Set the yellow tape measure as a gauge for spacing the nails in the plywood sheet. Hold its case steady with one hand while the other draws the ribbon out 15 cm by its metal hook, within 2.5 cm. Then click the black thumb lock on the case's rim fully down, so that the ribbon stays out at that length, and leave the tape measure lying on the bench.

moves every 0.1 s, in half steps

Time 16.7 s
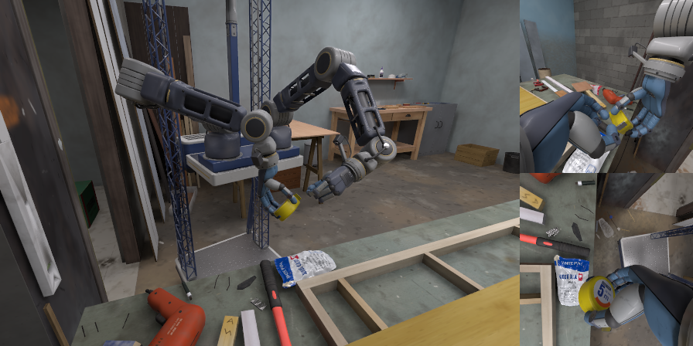C520 R517578388570564468447577536051t513508604i518573605m503570605r490565602e425503416 L531569392420557522531508595005t514474590i515448592m505464562r492466556e560491461

hold
Rt501519498i499487500 L498500504
Rt501517498i499488499m501496499 L495502504
Rt501515499i499488500m501497500 L488504504499500498500
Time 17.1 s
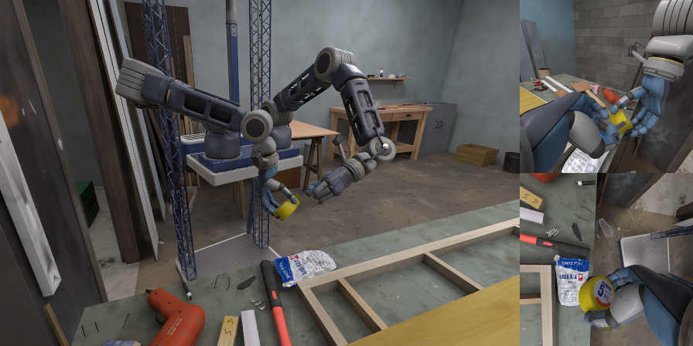C520 R517578388570564468447577536051t513508605i518573605m503571605r490565602e425503416 L530570392421557521531508595005t514474590i515448592m505464562r492466556e560491461

Ri499486499 L479510506500500497500
Rt500516498 L478514508500500497500
Rt501518498i499485499m500495500 L478514508500500497500
Rt501523496i500482498m500494499r500498500 L481510508
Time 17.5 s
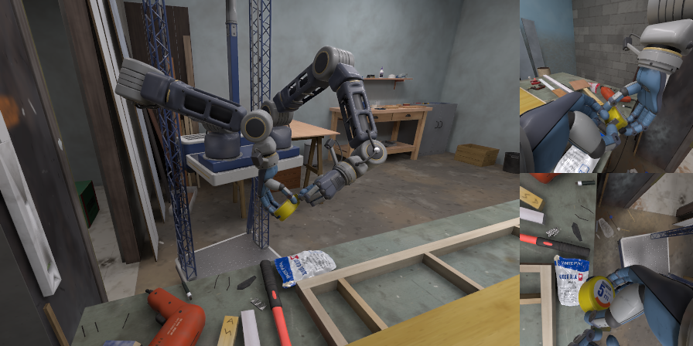C520 R517578388570564468447577536051t513508605i517573605m503571605r490565602e425503416 L526573393422558522531507595005t514474590i515448592m505464562r492466556e558490460

L485508507
L491506505
Rt501520497i499486499m501495499r500499500 L494504502
Rt501517498i499487499m500496499
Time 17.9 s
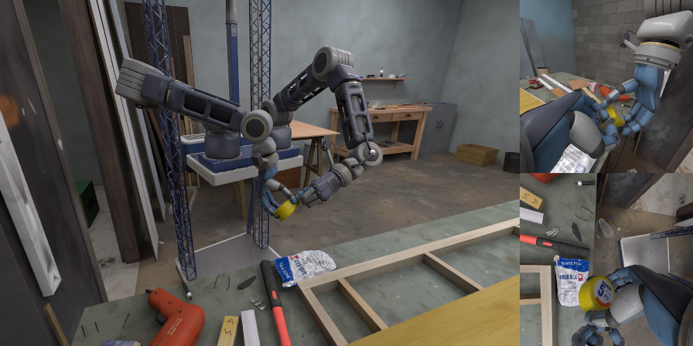C520 R516578388570564468447577536051t513509605i518573605m504571605r490566603e425503416 L524574394422558522531507595005t514474590i515448591m505464562r492466556e558491460

Rt501515498i499488499 L497500503
Rt501513499i499488500
Ri499488500m501496500 Li500498501
Ri499487500
Rt501516498i499484499m501495499r500498499 Lt500494500i500504501
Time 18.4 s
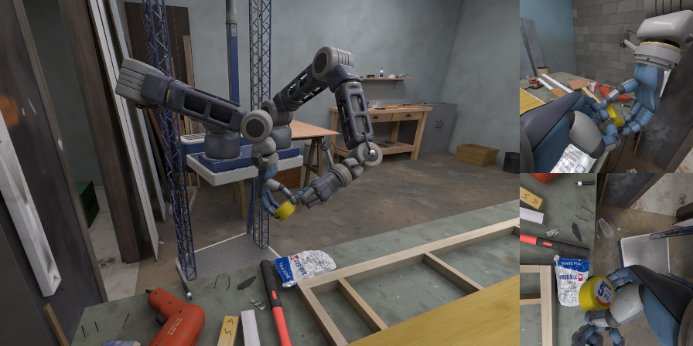C520 R516578388570564468447577536051t513509605i518574605m504572605r490566603e424503416 L524574394422558522531507595005t514474590i515448591m505464562r492466556e558491460

Rt501519497i499483498m500494499r500497499 Lt500495500
Rt501520497i499482498m500493499 Li500504501
Rr500497500 Lt500497500i501505500
Rt503519497i499486499m500494499 L498500504i501505500
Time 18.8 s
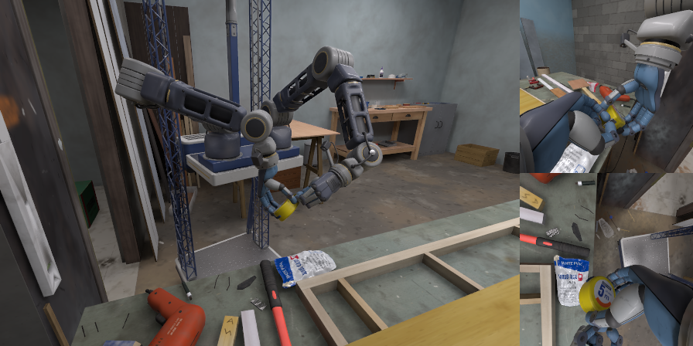C520 R516578388570564468447577536051t511509604i518573605m503571605r490566602e425503416 L524574394422558522531507595000t515469590i516453591m505464562r492466556e558491460

Rt503517498 Lt500497500
Rt504516498i499487499m500495499 Lt500501499i499500500
Rr500498500 Lt501499498i500501499m500500499r500500499
Rt504515498i499486499 Lt501497497i501503498m500500497r500500497
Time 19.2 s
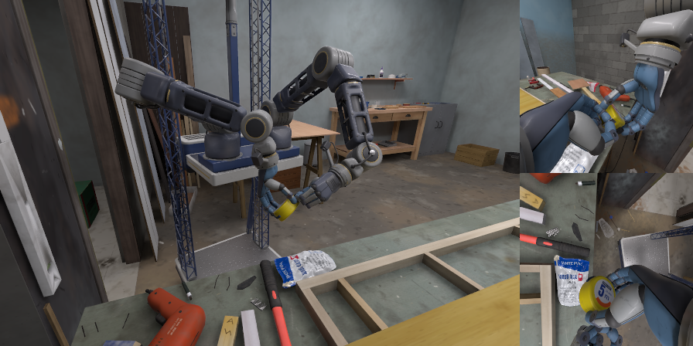C520 R517578388570564468447577536051t512509604i517574605m503571605r490566602e425503416 L524574394422558522531507595000t515468590i516455591m505464562r492466555e558491460

Ri500485499
Lt500497499i500503499m500500497
Lm500500497r500500498
Rt504517498i499485499 Lr500500498
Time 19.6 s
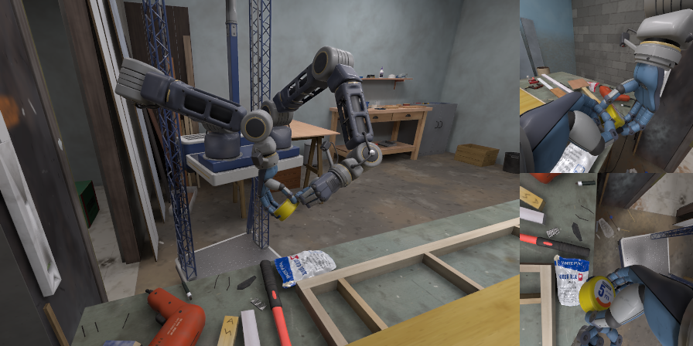C520 R517578388570564468447577536051t512509604i518574605m503571605r490567602e425503416 L524575394422558522531507595000t515467589i516456590m505463558r492466552e558491460

Lm500500497r500500498
Lr500500498
Li501504499m500500497r500500498
L499498506r500500498
L503498513t501497499r500499498
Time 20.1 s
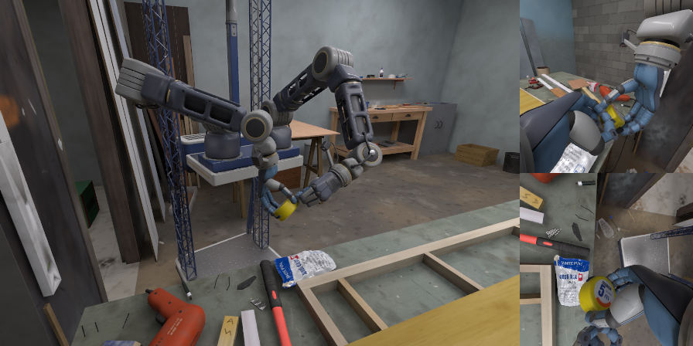C520 R517578388570564468447577536051t512509604i518574605m503571605r490567602e425503416 L524574394422558522531507595000t515467589i516456591m506463554r492466549e558490460

L508500522m500499499
L512500534t501496499i500504498m500499499r500499499
L518498545r500499499
L523498554t500497499
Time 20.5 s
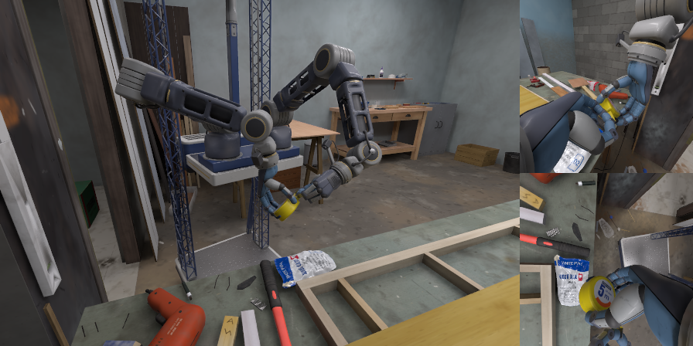C520 R517578388570564468447577536051t512509604i518574605m503571605r490566602e425503416 L527575400422558522531507595000t515467590i516456591m506462553r492465548e560488463

L525500560t500499499i500502499m500500501
L523500561m500500502r500500502
L525500560m500501503
Rt505516498 L525500560t500499500r500501503
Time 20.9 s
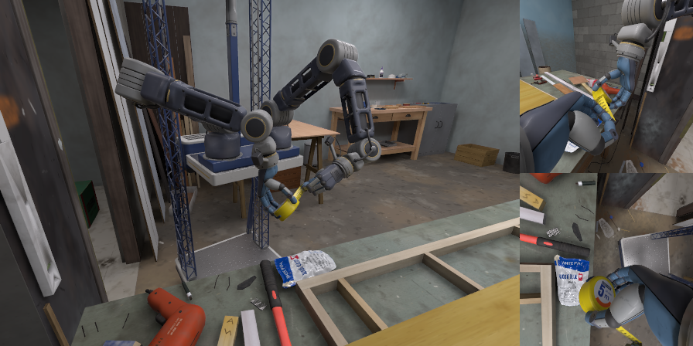C520 R517578388570564468447577536051t512509604i518574605m503571605r490566602e425503416 L532575413422558521531507595000t515467590i516456591m506463555r492464549e563484468

L525498560
L524500558m500500501e521488526
L521500552e520490525
L516498539m500500501
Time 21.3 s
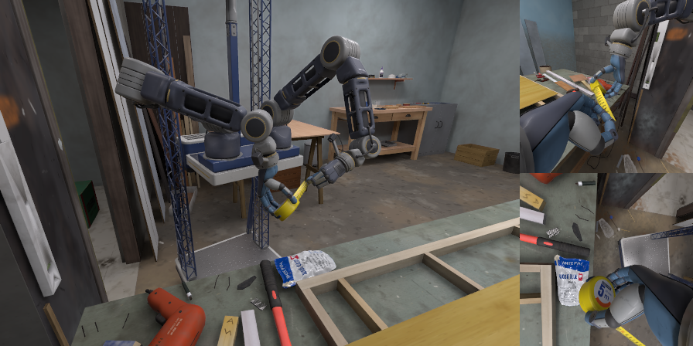C520 R517578388570564468447577536051t512509604i518573605m503571605r490566602e425503416 L537575425422558521531507595000t515467590i516456591m506463556r492465550e567481474

L510498525
L504500515
Rt505517498m501495500r499497499
hold
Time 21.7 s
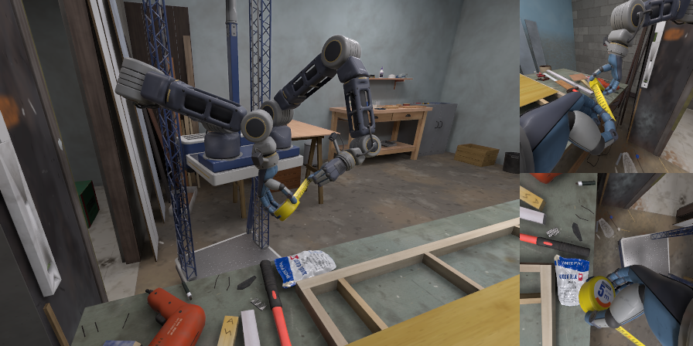C520 R517578388570564468447577536051t512509604i518573605m504571605r489566602e425503416 L539575428422558522531507595000t515467590i516456591m506464557r492465550e568480475

hold
Rr500491501
Rr499492501
Rr499493501
Rt506518498
Ri499486499
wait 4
Rm500507500r501488498
Rm500511500
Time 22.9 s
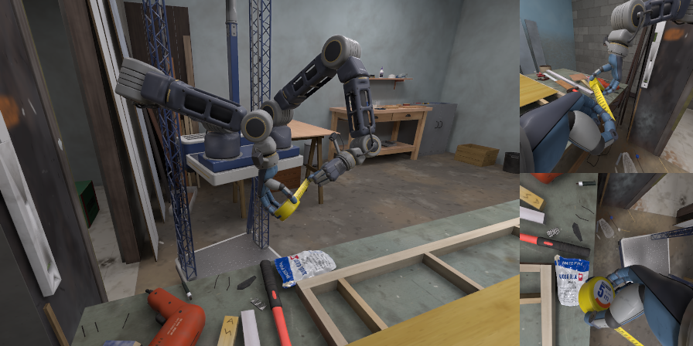C520 R517578388570564468447577536053t512508604i518572605m504573606r489564604e425503416 L539575428422558522531507595000t515467590i516456591m506464557r492465550e568480475

Rm500512499
Rm500503500
Rm500496500 Lt500498499
Rr500490499 Li501503498m500499499r500500499
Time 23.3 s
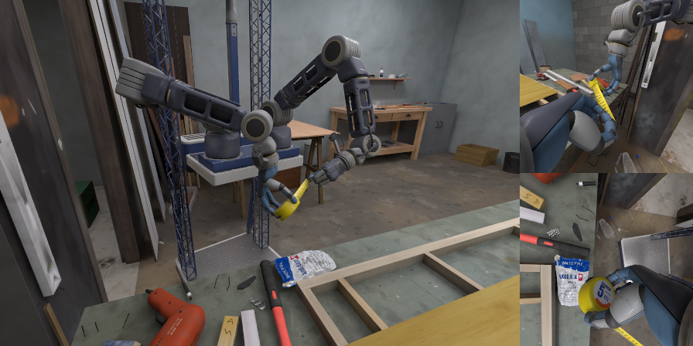C520 R517578388570564468446577535055t512508604i518572605m504578605r489564604e425503416 L539575428422558522531507595000t515467590i516456591m506464557r492465550e568480475

Rm500496500 Lt501497499i501504498
Lm500499498r500499498
Lm500500498
Lm500500498r500499498
Lt500497498m500500498
hold
Rm500499500r501496498
Rr501488498
hold
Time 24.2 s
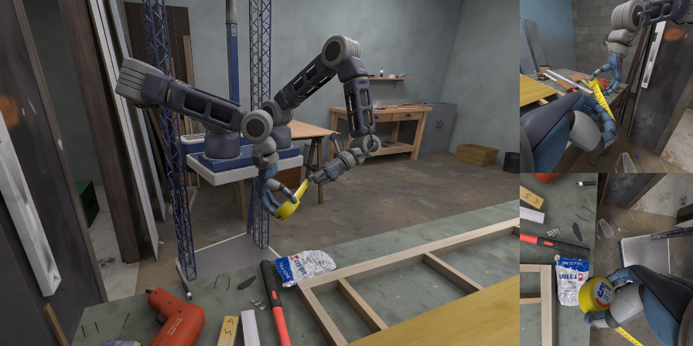C520 R517578388570564468447577535054t512508604i518572605m504575605r489564604e425503416 L539575428422558522531507595000t515467590i516456591m506463553r492464547e568480475

Lt500498500i500503499
Rr500489498 Lt500499500m500500502r500500501
Lt500498500
Lt501498499i501503498
Lt501497499i501504498
Lm500500499r500500499
hold
Lm500500498
Lt500497498
hold
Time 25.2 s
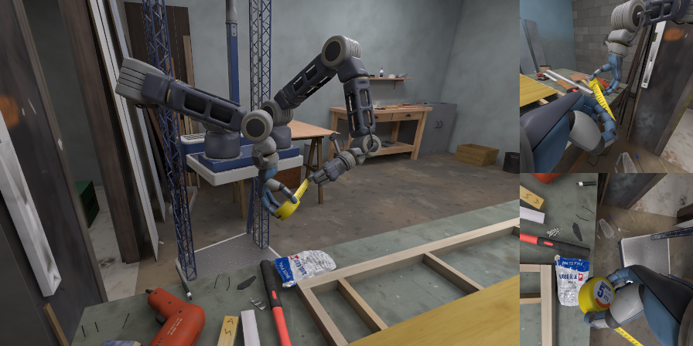C520 R517578388570564468446577535054t512507604i517572605m504575605r489563604e425503416 L539575428422558522531507595000t515467590i516456591m506463553r492464547e568480475

Ri500503500r500495498
Ri500505500r500488498
Ri500505500r500487498
Rt505514498i500501500r501483498
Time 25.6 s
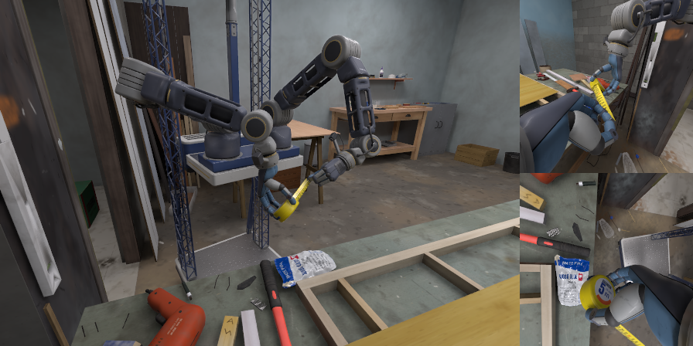C520 R517578388570564468447577535053t514512604i518579605m504576605r488565604e425503416 L539575428422558522531507595000t515467590i516456591m506463553r492464547e568480475

Ri500496500
Rt504512498i499492500m500498500 L500498503
Ri499489500m500497500r501486497
hold
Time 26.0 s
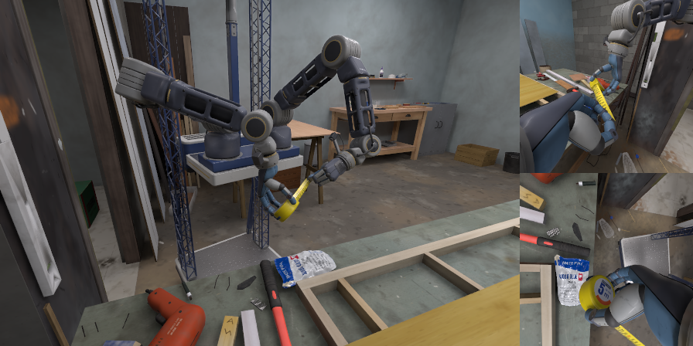C520 R517578388570564468447577535052t514510604i517576605m504574606r489562605e425503416 L539575428422558522531507595000t515467590i516456591m506463553r492464547e568480475

hold
Ri500498500m500501500
Ri500497501m500502500
Ri500496501m500503500
Ri500493501m500501500
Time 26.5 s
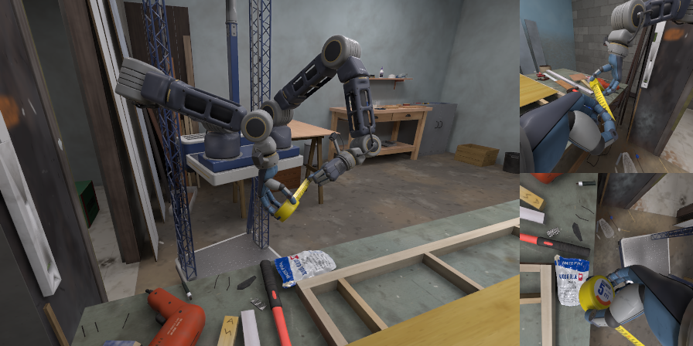C520 R517578388570564468447577535053t514510604i518576606m504576606r489562605e425503416 L539575428422558522531507595000t515467590i516456591m506463553r492464547e568480475

Ri500500501m500505500r501496498
Ri500502500r501488498
Ri500504500m500503500r501487498
Rt503511499i499504500r501485497 Lt501497499i501505497
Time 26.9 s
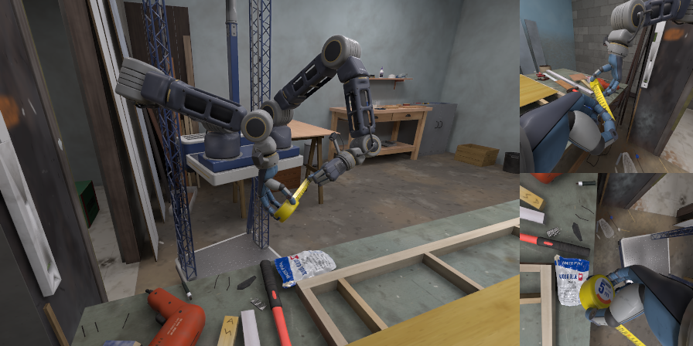C520 R517578388570564468447577536055t514512604i518580606m504580606r489564605e425503416 L539575428422558522531507595000t515467589i516456591m506463553r492464547e568480475

hold
Ri500500499
Ri500499500 Li500505497
hold
hold
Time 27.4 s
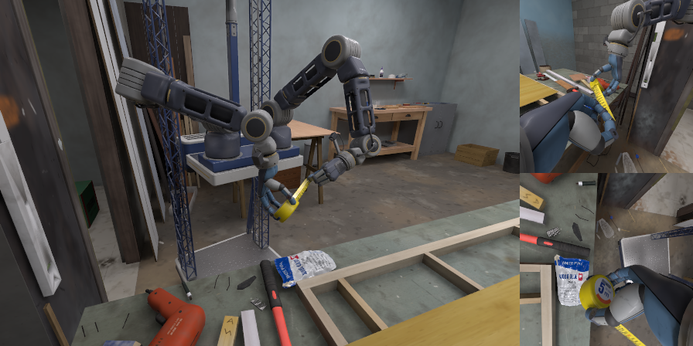C520 R517578388570564468447577536056t514512604i517582606m504580606r489563605e425503416 L539575428422558522531507595000t515467590i516456591m506463553r492464547e568480475

hold
Rt502512501i500498500r500489497
Rt502514501r500488497
hold
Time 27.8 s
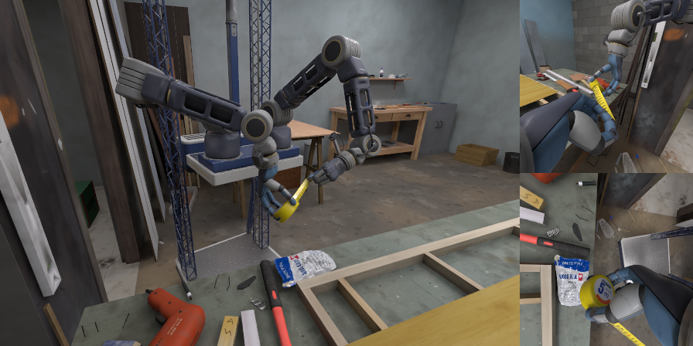C520 R517578388570564468447577536055t513513606i517581606m504580606r488564605e425503416 L539575428422558522531507595000t515467590i516456591m506463553r492464547e568480475

Rt503513499i501499500
Ri501498500
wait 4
Ri500490501m500488500
Ri500489501m499489501
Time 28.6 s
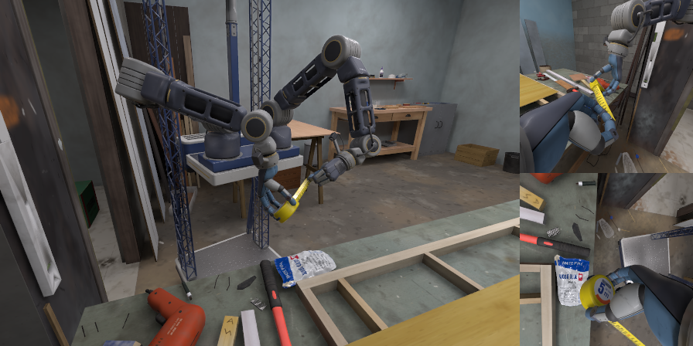C520 R517578388570564468447577536052t513513606i518578606m504575606r488564605e425503416 L539575428422558522531507595000t515467590i516456591m506463553r492464547e568480475

Rm499490501
Rt504515498i500493500m499491501r501490498
Ri500495500m499490501
Rt504517498m499490500
